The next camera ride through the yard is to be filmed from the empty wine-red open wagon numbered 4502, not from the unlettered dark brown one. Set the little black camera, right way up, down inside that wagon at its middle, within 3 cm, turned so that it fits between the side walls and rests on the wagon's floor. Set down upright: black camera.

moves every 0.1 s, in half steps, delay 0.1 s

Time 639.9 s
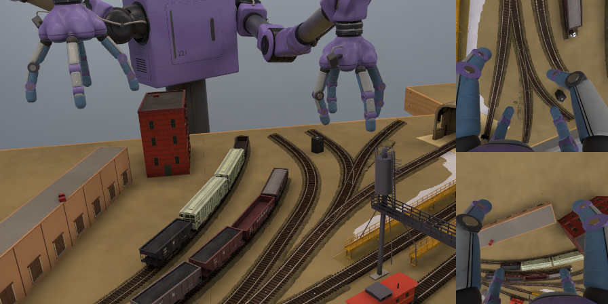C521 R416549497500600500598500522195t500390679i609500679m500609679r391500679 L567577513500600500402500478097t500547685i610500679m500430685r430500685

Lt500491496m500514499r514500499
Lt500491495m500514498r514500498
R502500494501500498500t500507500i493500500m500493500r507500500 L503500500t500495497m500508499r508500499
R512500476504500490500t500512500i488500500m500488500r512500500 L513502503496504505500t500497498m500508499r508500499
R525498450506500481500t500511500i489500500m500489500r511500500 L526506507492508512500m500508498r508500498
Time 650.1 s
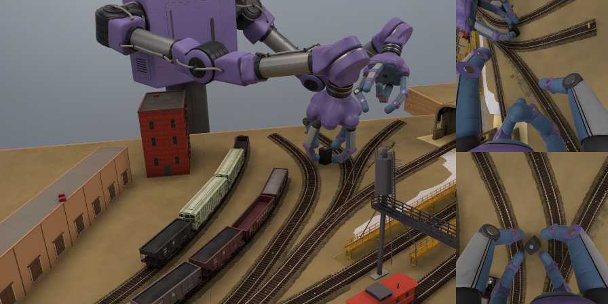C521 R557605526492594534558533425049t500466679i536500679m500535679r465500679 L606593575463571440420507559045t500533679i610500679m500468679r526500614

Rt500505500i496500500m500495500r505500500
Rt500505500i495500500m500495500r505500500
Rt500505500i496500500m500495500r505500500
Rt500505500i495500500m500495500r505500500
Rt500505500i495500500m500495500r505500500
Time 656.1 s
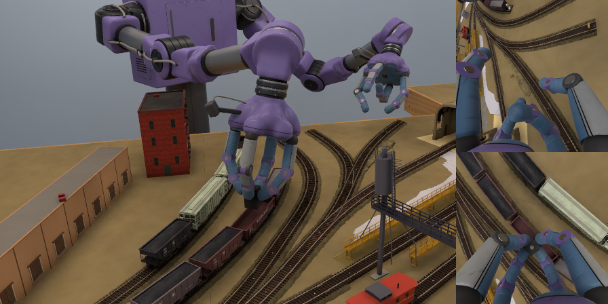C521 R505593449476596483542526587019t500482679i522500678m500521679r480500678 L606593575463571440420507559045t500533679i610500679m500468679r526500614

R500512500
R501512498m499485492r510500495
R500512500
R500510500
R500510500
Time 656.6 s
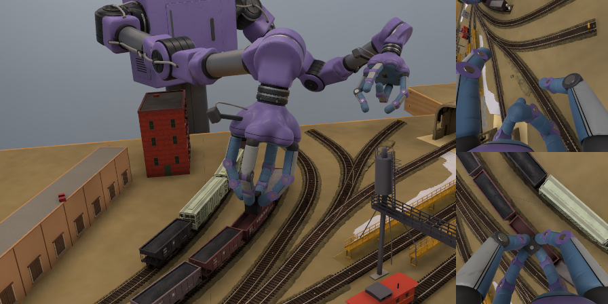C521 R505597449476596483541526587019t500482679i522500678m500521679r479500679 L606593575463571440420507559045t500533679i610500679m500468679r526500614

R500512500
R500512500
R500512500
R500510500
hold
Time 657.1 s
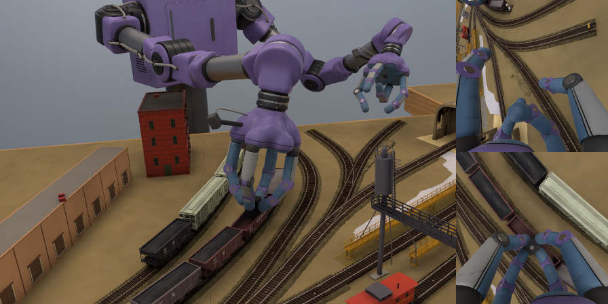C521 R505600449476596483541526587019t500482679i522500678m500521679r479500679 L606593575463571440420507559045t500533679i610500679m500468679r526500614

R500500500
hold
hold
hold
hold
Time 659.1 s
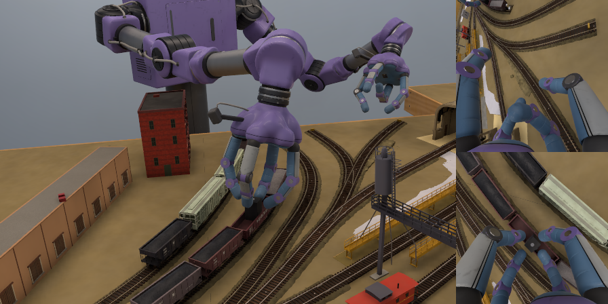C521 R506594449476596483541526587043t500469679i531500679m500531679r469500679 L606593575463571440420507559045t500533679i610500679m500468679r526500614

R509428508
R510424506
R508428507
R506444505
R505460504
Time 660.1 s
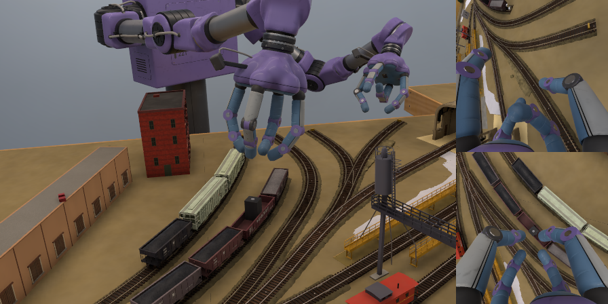C521 R508573451476596483541526587043t500469679i531500679m500531679r469500679 L606593575463571440420507559045t500533679i610500679m500468679r526500614

hold
hold
hold
hold
hold
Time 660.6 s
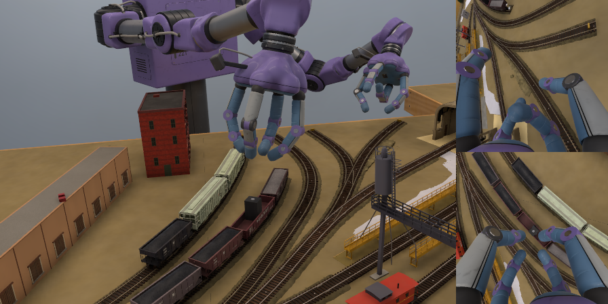C521 R508573451476596483541526587043t500469679i531500679m500531679r469500679 L606593575463571440420507559045t500533679i610500679m500468679r526500614

hold
hold
hold
hold
hold
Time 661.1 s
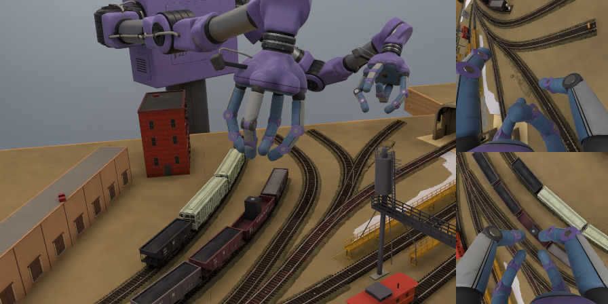C521 R508573451476596483541526587043t500469679i531500679m500531679r469500679 L606593575463571440420507559045t500533679i610500679m500468679r526500614

done
